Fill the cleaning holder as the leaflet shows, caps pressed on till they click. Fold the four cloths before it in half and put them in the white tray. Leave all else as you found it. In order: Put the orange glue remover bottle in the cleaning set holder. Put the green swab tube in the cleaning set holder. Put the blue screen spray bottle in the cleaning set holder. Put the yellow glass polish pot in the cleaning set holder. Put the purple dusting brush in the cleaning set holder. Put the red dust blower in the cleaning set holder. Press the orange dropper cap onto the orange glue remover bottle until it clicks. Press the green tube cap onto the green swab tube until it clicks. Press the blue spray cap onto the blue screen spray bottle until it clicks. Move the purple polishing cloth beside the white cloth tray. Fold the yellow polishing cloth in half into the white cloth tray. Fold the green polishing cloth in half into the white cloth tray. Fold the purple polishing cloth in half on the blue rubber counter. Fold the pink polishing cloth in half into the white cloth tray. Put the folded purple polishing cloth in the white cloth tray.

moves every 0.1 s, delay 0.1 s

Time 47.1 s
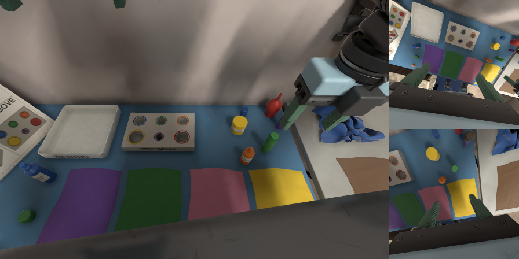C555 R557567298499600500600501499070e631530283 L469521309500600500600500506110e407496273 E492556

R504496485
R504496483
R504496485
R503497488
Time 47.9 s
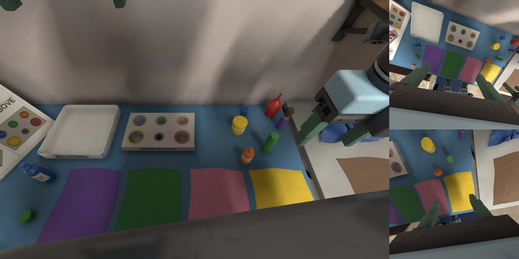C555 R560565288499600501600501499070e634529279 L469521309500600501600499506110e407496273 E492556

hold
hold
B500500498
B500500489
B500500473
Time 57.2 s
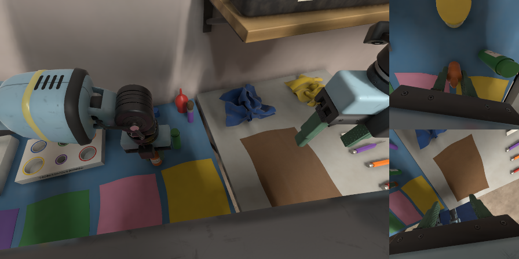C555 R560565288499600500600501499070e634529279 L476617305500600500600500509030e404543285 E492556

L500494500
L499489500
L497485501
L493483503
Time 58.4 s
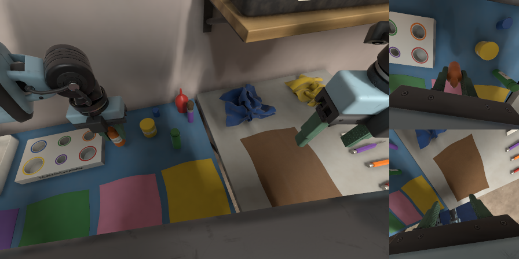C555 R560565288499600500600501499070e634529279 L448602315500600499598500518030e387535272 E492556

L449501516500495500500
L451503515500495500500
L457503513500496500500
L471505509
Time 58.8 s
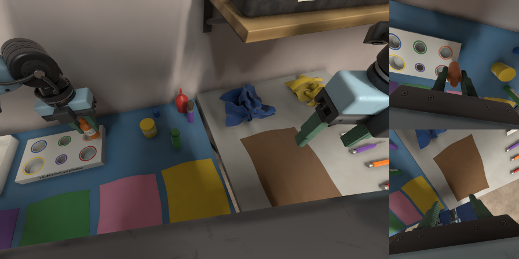C555 R560565288499600500600501499070e634529279 L427603322500600499597500525030e379535264 E492556

L483506505501499501500
L492509502
L497510500
L500508500
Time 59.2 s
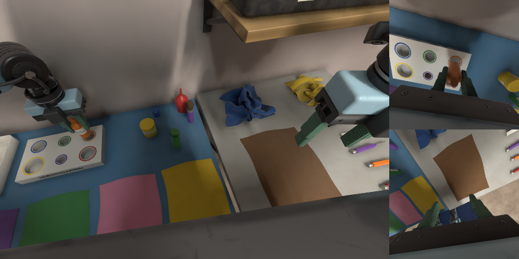C555 R560565288499600500600501499070e634529279 L420607324500600500596500526030e377537262 E492556

L500505500
hold
L500501500
hold
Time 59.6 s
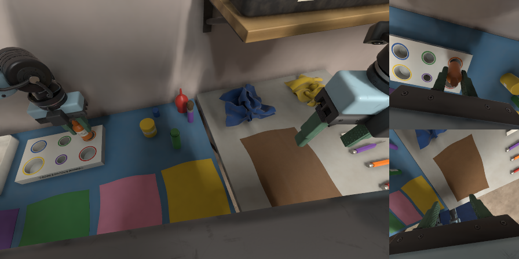C555 R560565288499600500600501499070e634529279 L420609325500600500596500526030e377538262 E492556

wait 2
L500500501
L500500503
L500501503
L500502502
L500504501
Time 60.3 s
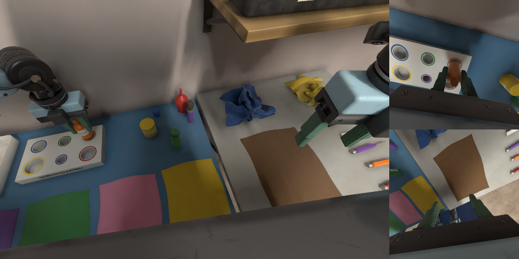C555 R560565288499600500600501499070e634529279 L420609325500600500596500526030e377538263 E492556

L500506501
L500507501
L500507500e501498501
L500508500e501501501
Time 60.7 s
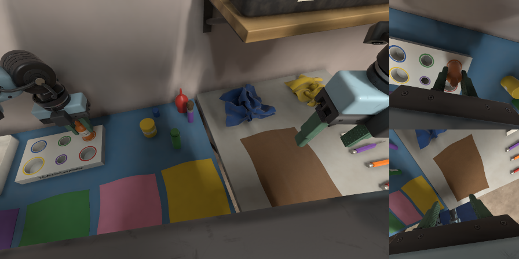C555 R560565288499600500600501499070e634529279 L420611326500600500596500526030e378540263 E492556

L500508500e500503500
L500508500
L500504500
L500503500
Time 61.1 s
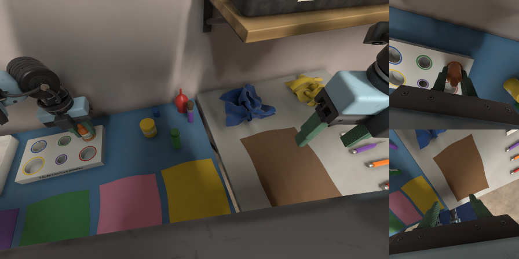C555 R560565288499600500600501499070e634529279 L420615326500600500596500526030e378540263 E492556

hold
hold
hold
L500502500500500500522
hold
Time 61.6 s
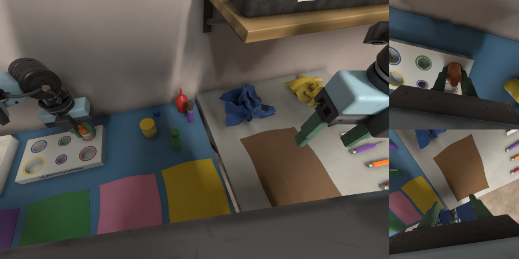C555 R560565288499600500600501499070e634529279 L420615326500600500596500526030e378540264 E492556

hold
hold
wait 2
L500497500
L500493500
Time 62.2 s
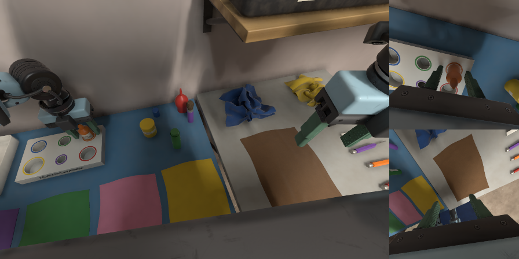C555 R560565288499600500600501499070e634529279 L420616326500600500596500526052e378541264 E492556

L500487500
L500481500
L500474500
L502470499499500500504
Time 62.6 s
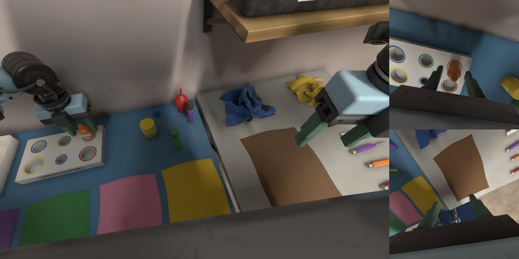C555 R560565288499600500600501499070e634529279 L420610326500600500596500526052e378539263 E492556

L511467497
L521468495500500500500e505483505
L530478494
L536490494500501500500
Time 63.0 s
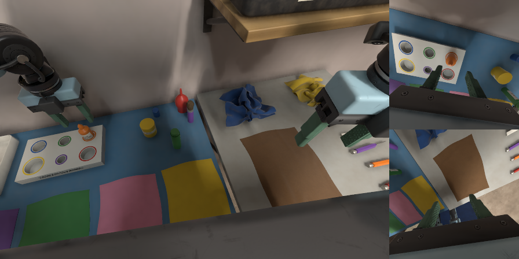C555 R560564288499600500600501499070e634529279 L425596324500600500597500526056e378532263 E492556

L542496495500504500500
L545499495500506500500
L548499496500508500500
L550499497500509499500e526496523
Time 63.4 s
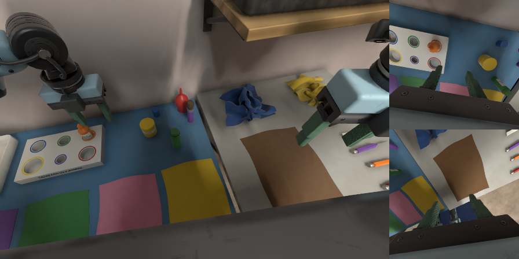C555 R560564288499600500600501499070e634529279 L442593322499600500598501521056e385530270 E492556

L550499498500509499500e529495523
L549499498500508500500
L547500498500507500500
L544500498500507500500
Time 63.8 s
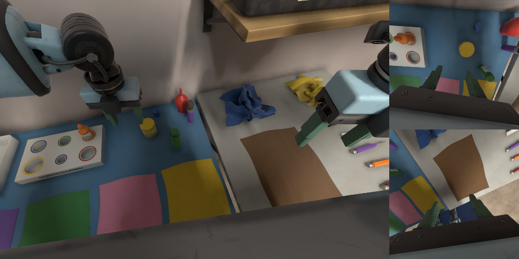C555 R560565288499600500600501499070e634529279 L464593320500600500600500508056e398529281 E492556

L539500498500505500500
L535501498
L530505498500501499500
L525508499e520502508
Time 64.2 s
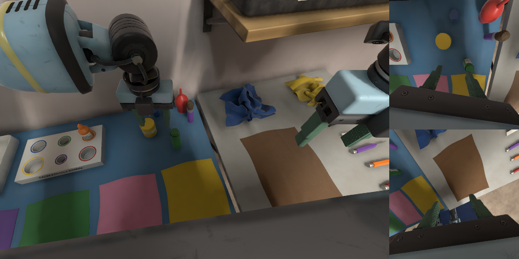C555 R560565288499600500600501499070e634529279 L479593319499600500600501501056e411530288 E492556

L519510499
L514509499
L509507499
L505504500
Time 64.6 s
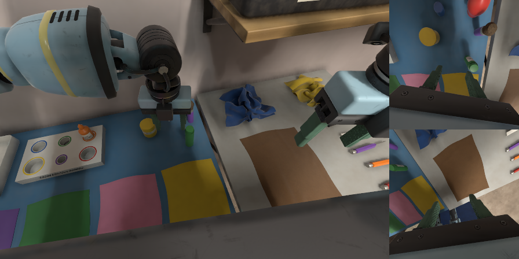C555 R560565288499600500600501499070e634529279 L490597318500600500600500501056e419532291 E492556

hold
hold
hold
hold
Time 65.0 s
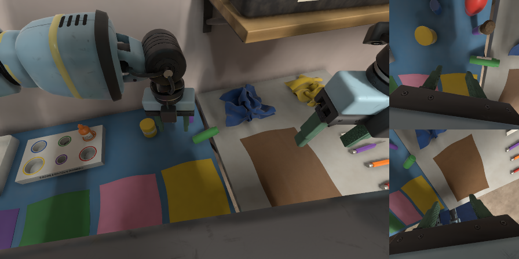C555 R560565288499600500600501499070e634529279 L491599318500600500600500501056e420532291 E492556

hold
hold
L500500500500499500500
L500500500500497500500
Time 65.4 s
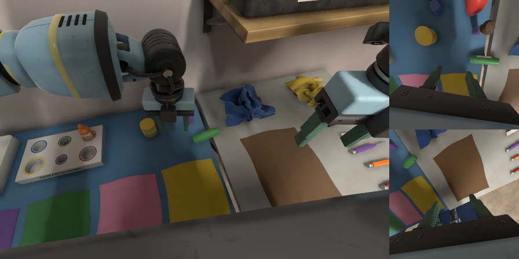C555 R560565288499600500600501499070e634529279 L491598318500600500600500501056e420532291 E492556

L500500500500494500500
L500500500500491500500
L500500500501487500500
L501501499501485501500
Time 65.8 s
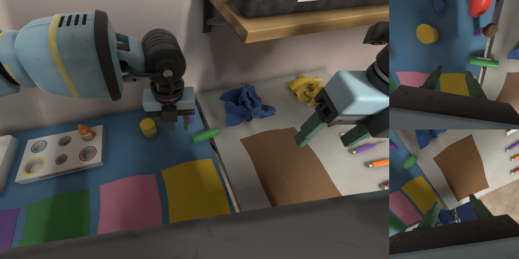C555 R560565288499600500600501499070e634529279 L491598318500600500600500509056e420532291 E492556

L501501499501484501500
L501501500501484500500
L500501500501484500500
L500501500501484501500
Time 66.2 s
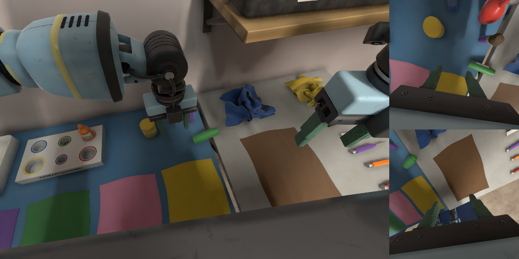C555 R560565288499600500600501499070e634529279 L492599318499600501595500533056e420532291 E492556

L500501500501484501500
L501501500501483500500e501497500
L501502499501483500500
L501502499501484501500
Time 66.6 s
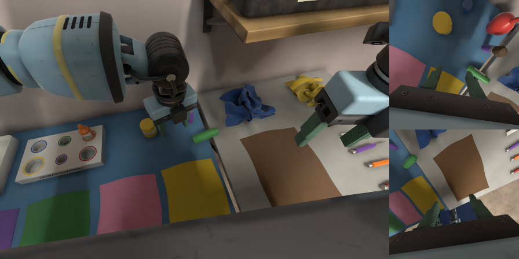C555 R560565288499600500600501499070e634529279 L492599318498600502583500555056e421531291 E492556

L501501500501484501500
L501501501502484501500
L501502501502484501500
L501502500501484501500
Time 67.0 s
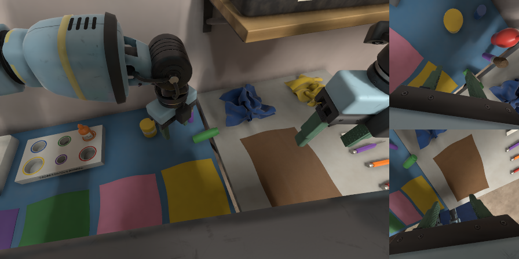C555 R560565288499600500600501499070e634529279 L492600318496600503567500574056e422531292 E492556

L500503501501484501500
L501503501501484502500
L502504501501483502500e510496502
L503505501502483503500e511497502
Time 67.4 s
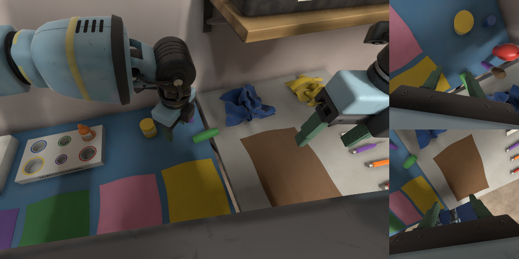C555 R560565288499600500600501499070e634529279 L493601318493600503547500588056e424531292 E492556

L504506501502482503500e513501503
L505508501501482503500
L505508502501482504500
L506508502501483504500
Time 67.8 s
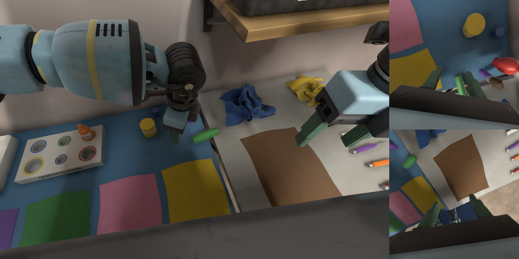C555 R560565288499600500600501499070e634529279 L494604319488599502521500598056e430531293 E492556

L507509502500485504500
L508508502500486503500
L509508502501488502500
L510507502501490502500
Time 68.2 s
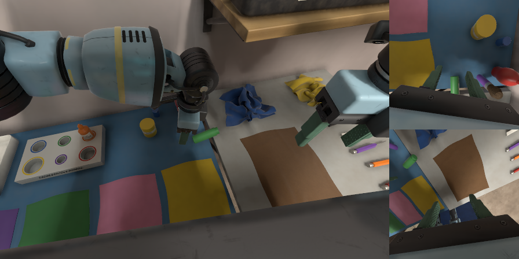C555 R560564288499600500600501499070e634529279 L497607320482598499497501600056e437533294 E492556

L513506503500491502500
L516505504500492502500
L518506505500493502500
L518505505500494501500
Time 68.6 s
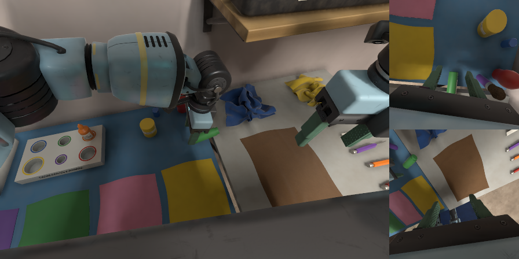C555 R560564288499600500600501499070e634529279 L502610321480598497484500599056e445536295 E492556

L517504505500495501500
L514503504
L510502503500498500500
L506501502
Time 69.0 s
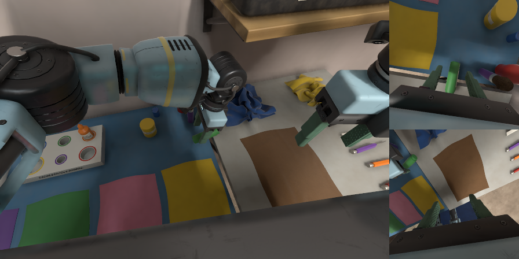C555 R560565288499600500600501499070e634529279 L510612323478597494476500597056e454539294 E492556

hold
hold
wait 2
L501501501
L502502501500500500497
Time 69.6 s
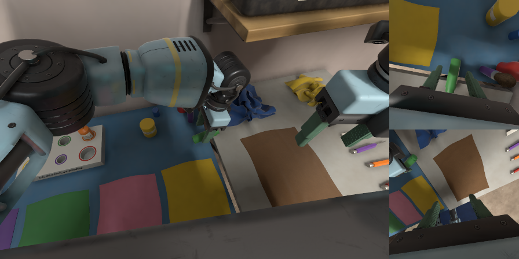C555 R560564288499600500600501499070e634529279 L512612323478597494475500597056e456539294 E492556

L503505501
L505507501500500500494
L507509502
L507510502
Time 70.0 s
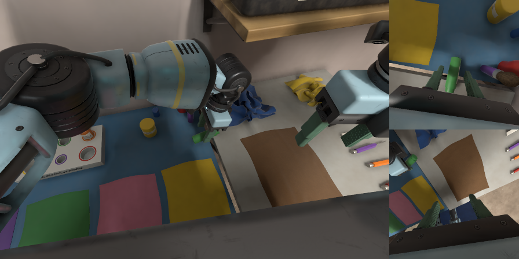C555 R560564288499600500600501499070e634529279 L513614324478597494475500597049e458541294 E492556

L506510502
L505508502500500500497
L504506502e505509498
L502503501e502509499
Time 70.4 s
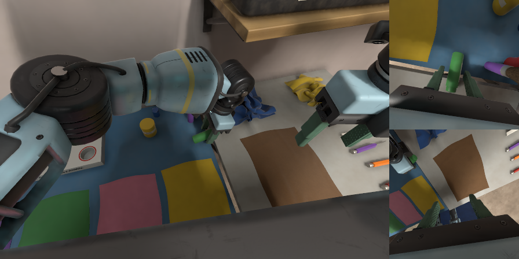C555 R560564288499600500600501499070e634529279 L516618325478597494475500597046e462544293 E492556

L501502500e499505499
hold
hold
hold
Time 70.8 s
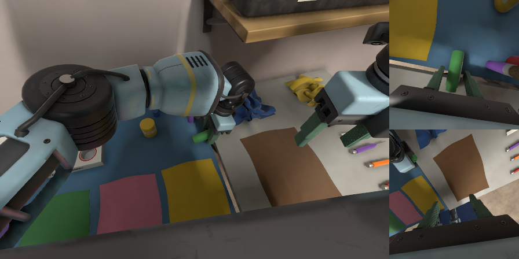C555 R560565288499600500600501499070e634529279 L516619325478597494475500597046e463547292 E492556

L500500500500500500493
hold
L500500500500500500493
hold
L500500500500500500493
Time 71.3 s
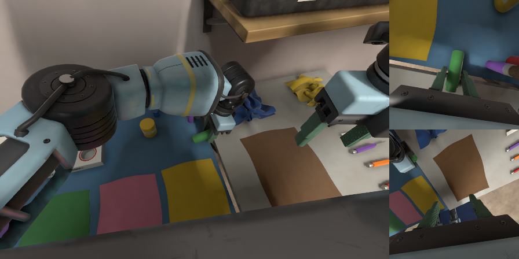C555 R560565288499600500600501499070e634529279 L516619325478597494475500597035e463547292 E492556

hold
L500500500500500500493
hold
L500500500500500500493
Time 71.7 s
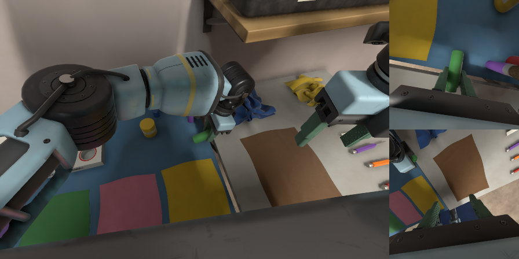C555 R560565288499600500600501499070e634529279 L516619325478597494475500597027e463547292 E492556

L500500500500500500504
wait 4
L500498500
L500497500
L498494499
L495491499
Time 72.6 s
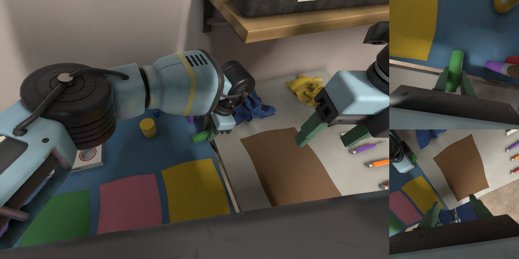C555 R560565288499600500600501499070e634529279 L516619325478597494475500597027e462546292 E492556

L491488498
L488486496
L483483494500500499500
L477481492501499497500
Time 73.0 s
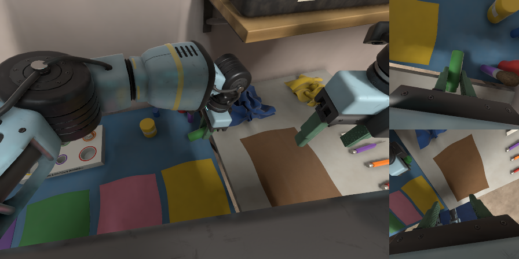C555 R560565288499600500600501499070e634529279 L512613324479598494475500597027e457543294 E492556

L469481489501498494500
L464481487502498492500
L461482487502497490500
L461483487502497489500
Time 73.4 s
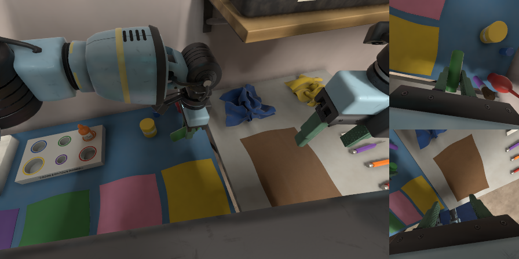C555 R560565288499600500600501499070e634529279 L500606320486599497473499596027e437536295 E492556

L462484488503497489500
L464486490504497489500
L465486492504497488500
L465486494504497487500
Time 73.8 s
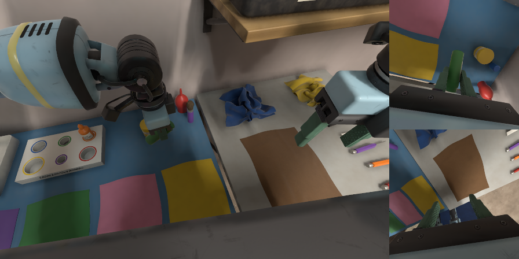C555 R560565288499600500600501499070e634529279 L482598314506600503468499595027e410534288 E492556

L465487495505497486500
L465488495505497485500e450504459
L464488496506497485500
L464488498506497485500
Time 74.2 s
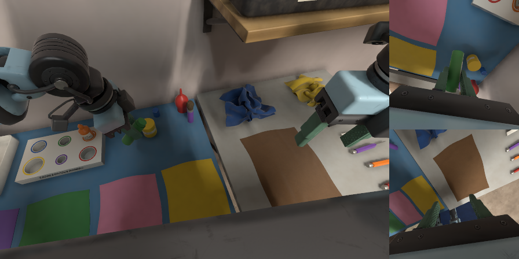C555 R560565288499600500600501499070e634529279 L466592312527596511463500593027e386535272 E492556

L464491498505497486500
L464492498506496486500
L463494497506496486500
L461497498505497487500
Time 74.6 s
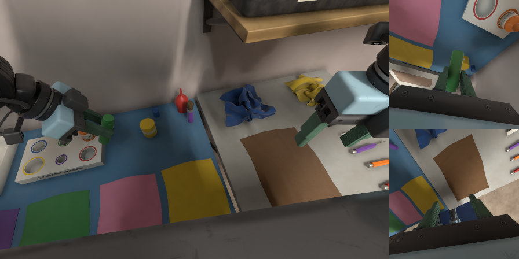C555 R560565288499600500600501499070e634529279 L450587312546586522458499591027e370540250 E492556

L457500500505497488500
L453501501506496488500
L451502502507496488500
L450504504507496488500
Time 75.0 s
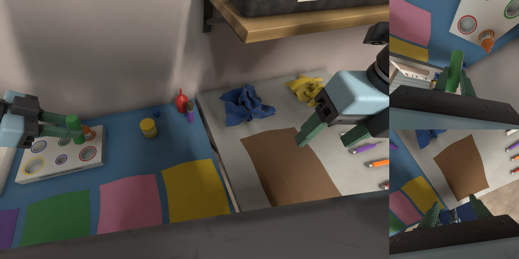C555 R560565288499600500600501499070e634529279 L431587312559574532453500588027e362543229 E492556

L452505506506497488500
L456506508506497490500
L465507509506497492500
L474509510504497494500
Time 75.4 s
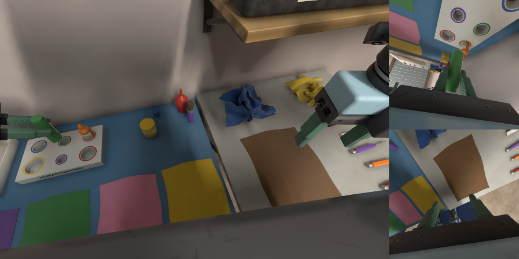C555 R560565288499600500600501499070e634529279 L411589315568560541448500586027e360544218 E492556

L485512511503498496500
L493515512502498497500
L496518511501499498500
L497519508501499498500e501503510
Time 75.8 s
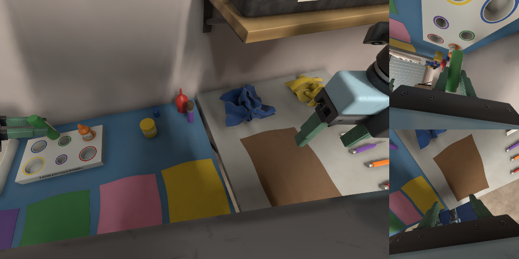C555 R560565288499600500600501499070e634529279 L405595320571554546446500584027e361546219 E492556

L498518505e501502506
L499514502
L500511500
L500508500
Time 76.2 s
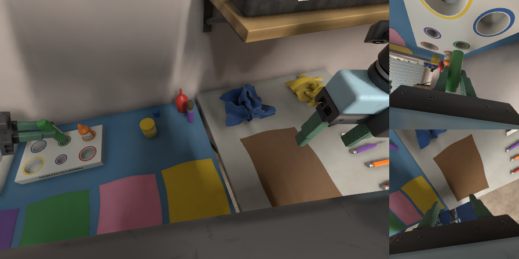C555 R560565288499600501600501499070e634529279 L404602322571553547445500584027e361548223 E492556

L500505500
L500503500
hold
hold
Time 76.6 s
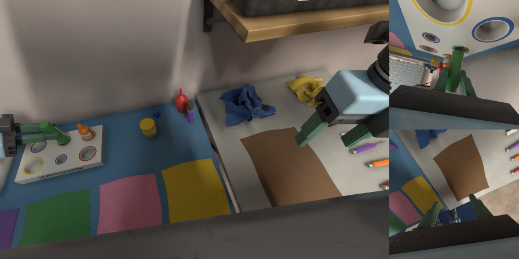C555 R560565288499600500600501499070e634529279 L404604322571553547445500583027e361549224 E492556

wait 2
L499500500
L498500501
L497501501
L498502501
L499504500
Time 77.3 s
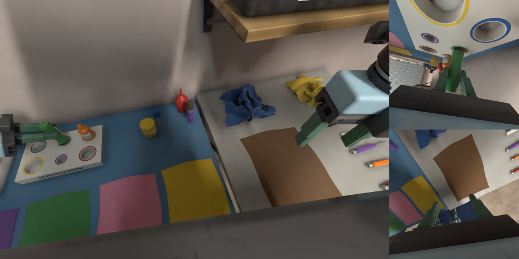C555 R560565288499600500600501499070e634529279 L403604322571553547445500583027e361549224 E492556

L500505500
L500507500
L500508500
L500508500
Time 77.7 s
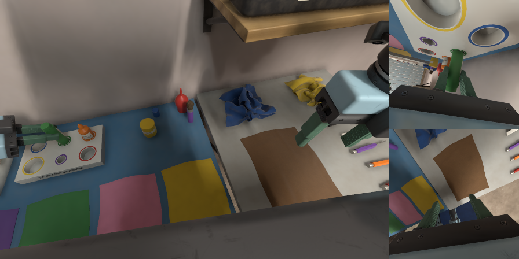C555 R560565288499600500600501499070e634529279 L403606322571553547445500584027e362550225 E492556

L500507500
L500507500
L500505500
L500503500
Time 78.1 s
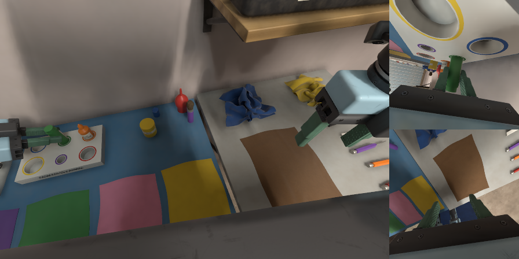C555 R560565288499600500600501499070e634529279 L403610322571553547445500583027e362551225 E492556

hold
hold
hold
L500500500501500500526
hold
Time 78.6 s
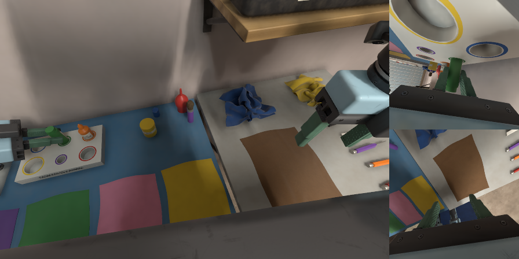C555 R560565288499600500600501499070e634529279 L403611322571553547445500583027e362551226 E492556

L500500500500500500500
hold
hold
hold
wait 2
